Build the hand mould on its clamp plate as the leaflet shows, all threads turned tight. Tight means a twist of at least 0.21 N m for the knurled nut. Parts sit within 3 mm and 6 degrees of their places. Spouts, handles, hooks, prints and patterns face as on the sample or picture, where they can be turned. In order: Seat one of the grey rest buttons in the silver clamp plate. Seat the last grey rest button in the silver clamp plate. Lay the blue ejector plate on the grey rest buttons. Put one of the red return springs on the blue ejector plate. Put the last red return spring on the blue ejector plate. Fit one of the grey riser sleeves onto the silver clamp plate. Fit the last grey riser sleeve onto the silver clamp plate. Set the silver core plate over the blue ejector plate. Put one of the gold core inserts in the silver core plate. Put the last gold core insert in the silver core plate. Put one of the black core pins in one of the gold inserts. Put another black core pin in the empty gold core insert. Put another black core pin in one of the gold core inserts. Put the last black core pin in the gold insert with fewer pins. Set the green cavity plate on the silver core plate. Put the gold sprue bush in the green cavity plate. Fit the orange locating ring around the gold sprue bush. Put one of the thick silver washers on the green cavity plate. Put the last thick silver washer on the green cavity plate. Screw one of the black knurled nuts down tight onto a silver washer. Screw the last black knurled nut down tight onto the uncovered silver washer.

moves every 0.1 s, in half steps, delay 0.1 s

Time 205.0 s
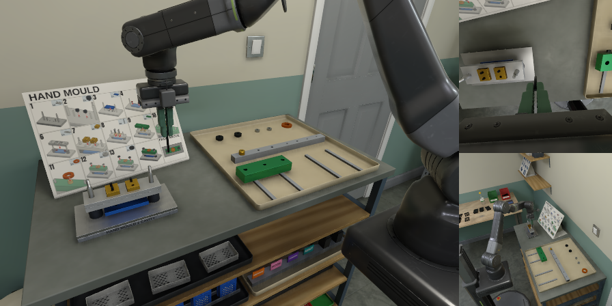C529 R460577405500600500588500547005e539480371

R418494434
R424506440
R450542460
R478574482
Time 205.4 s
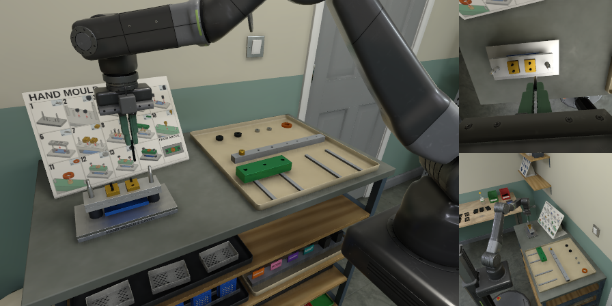C529 R443577392500600500588500547005e529489365

R496572496
R502548500
R504522500
hold
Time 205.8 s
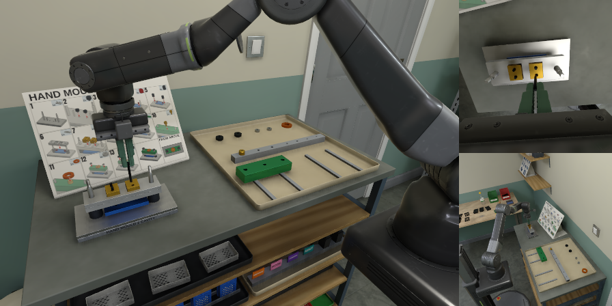C529 R442591391500600500588500547005e523496364

hold
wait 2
R504496500
R506496500
hold
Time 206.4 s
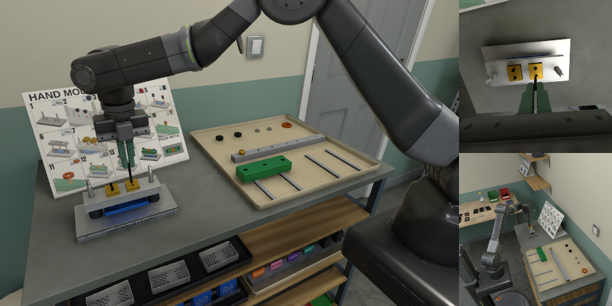C529 R442591391500600500588500547005e523496364

hold
hold
R502506498502500500500
R502516500
R504526500
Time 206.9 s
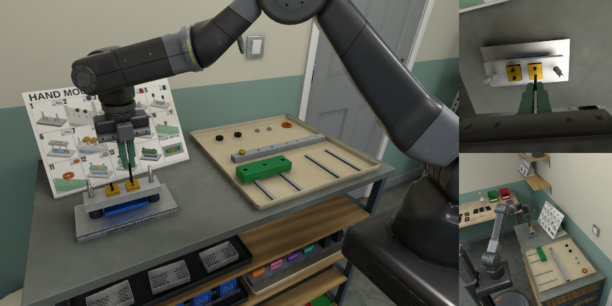C529 R442592391500600501588500547005e523496364

R504534500
R502542498
R502546498
R502536500
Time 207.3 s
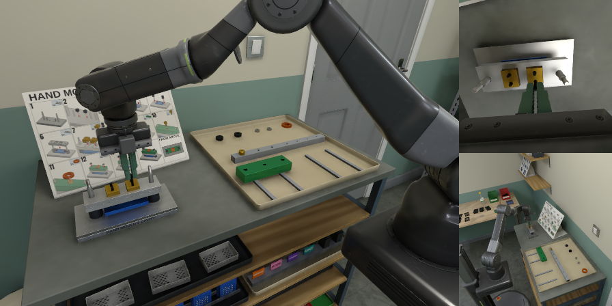C529 R442600391500600501588500547005e521499364

R504520500
R504510500
R502504498500500500510
R502500498
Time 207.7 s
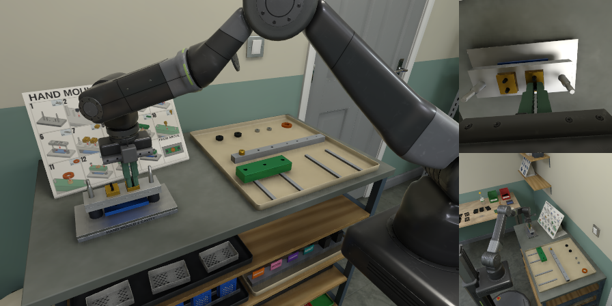C529 R442605391500600501588500547005e519501365

hold
hold
hold
hold
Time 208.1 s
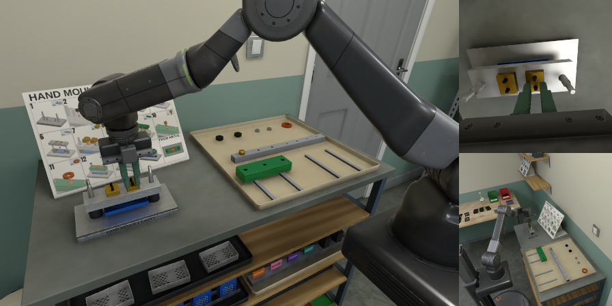C529 R442605391500600501588500547014e519501365

hold
hold
R502482500
R504460500
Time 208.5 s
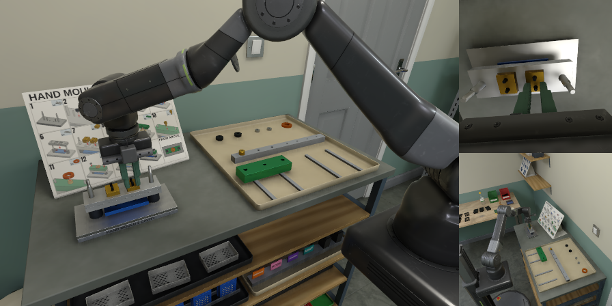C529 R442605391500600501588499547015e519501365

R506426502
R514408504500494500540
R536426518500482500540
R562460532500470500540
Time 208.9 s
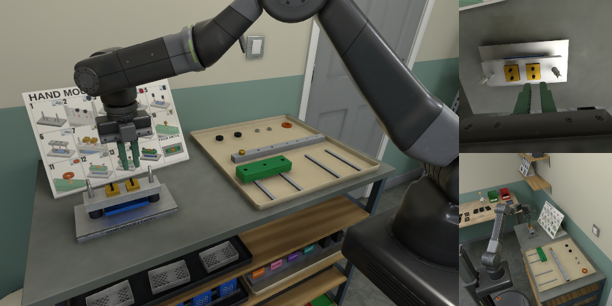C529 R444589392500600501586500550015e524495364

R578488540500464500540
R580500540500462500530
R580508542500460500500
R580508542500460500500
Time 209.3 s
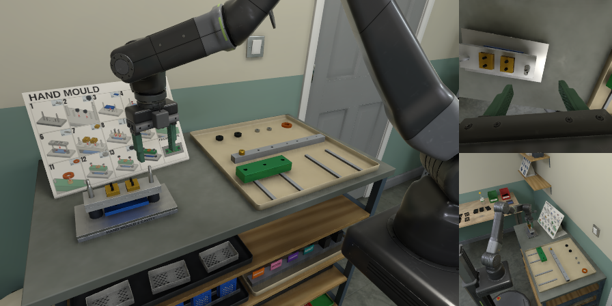C529 R459588401500600501570500571076e533485368

R580508540500462500500
R580508540500462498500
R580510540500460498500
R580508542500460500500
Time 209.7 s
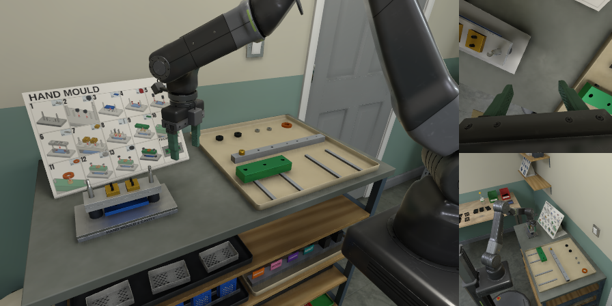C529 R476590409500600500547500588076e542478372

R580508542500462500500
R580508542502462500500
R580508540502462500500
R580508540500460498500
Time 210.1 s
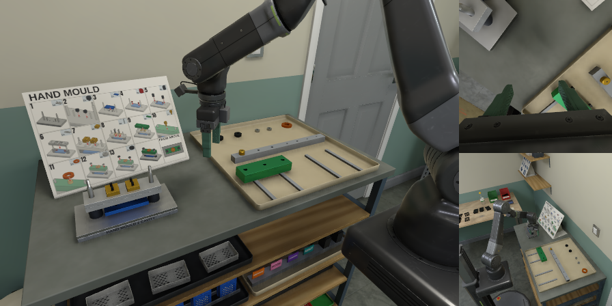C529 R492592418499600500520500598076e549474377

R580508540500460498500
R580508542500462500500
R582508542500462500500
R582510540500460500500
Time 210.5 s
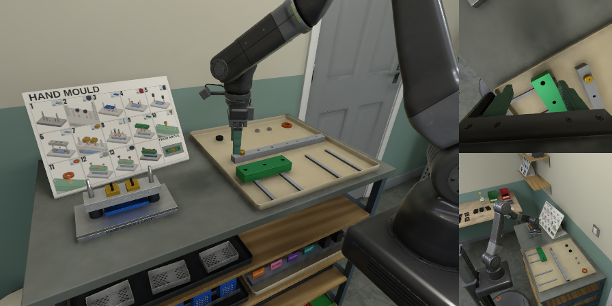C529 R509594427500600500491500600076e556471381

R580512540500460500500
R578518540502462500500
R570540536502466500500
R558560530500472498500
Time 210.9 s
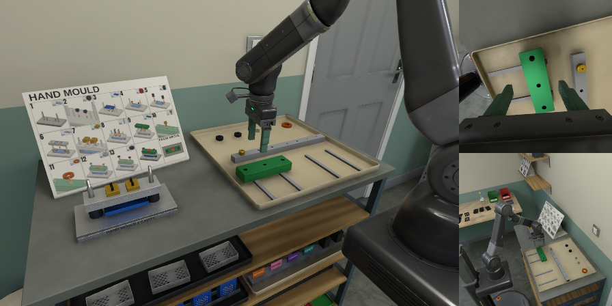C529 R525598436499600500464500593076e563469387

R536560518500482498500
R516544506
R504522498
R502508498
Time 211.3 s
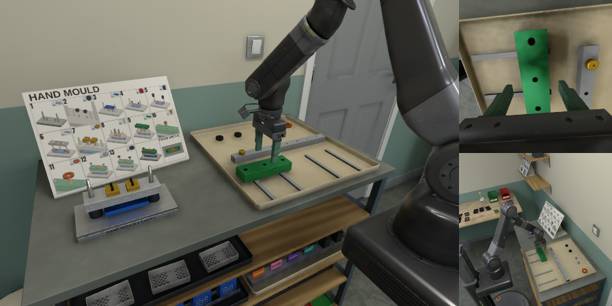C529 R532609439500600500454500589076e560474394

hold
hold
R500508498
R500522498
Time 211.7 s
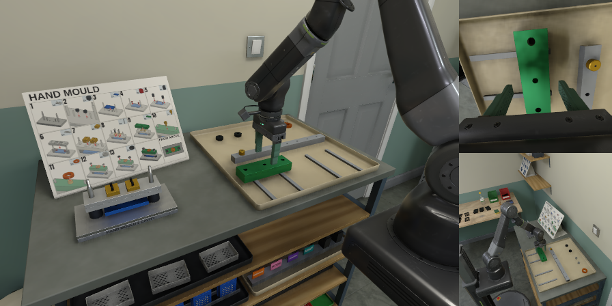C529 R532610440500600500454500589076e559475395

R500538498
R502548498
R502542498
R502526498
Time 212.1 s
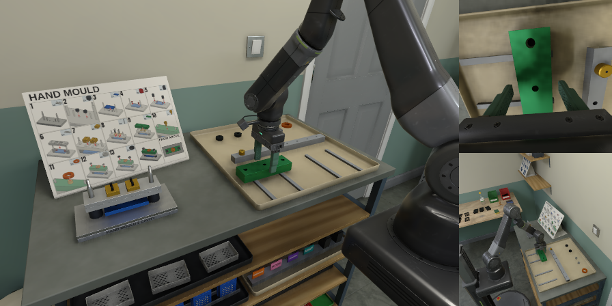C529 R532619439500600500454500589076e555479398

R502510500
hold
hold
R500498498500498500460
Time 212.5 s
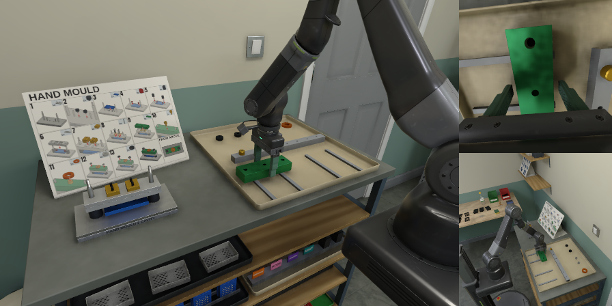C529 R532621439500600500454500589076e553481400

R500498498500498500460
R502498498500500500460
hold
hold
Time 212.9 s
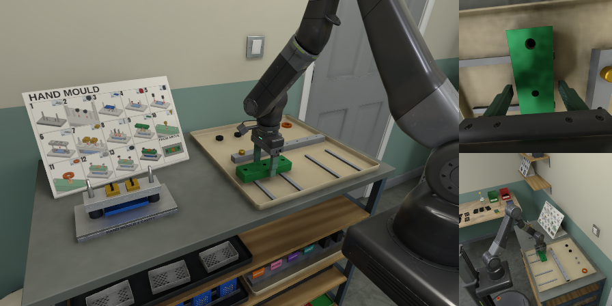C529 R531621439500600500453500588068e553481400

R502500500500500500460
R502500500500500500490
R502500500500500500490
R502500500500500500490
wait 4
R502482498
R500460498
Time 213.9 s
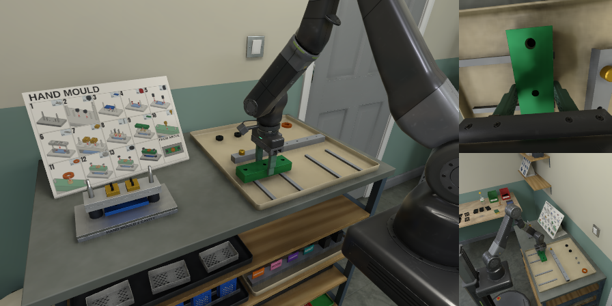C529 R531621439500600500453500588056e553481400

R492428494
R480402488
R458398478
R438412468
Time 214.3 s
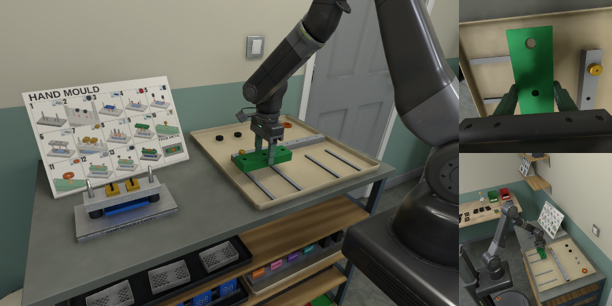C529 R529608438501600500453501588056e559474393

R418438458
R406458452
R402474448
R402480448
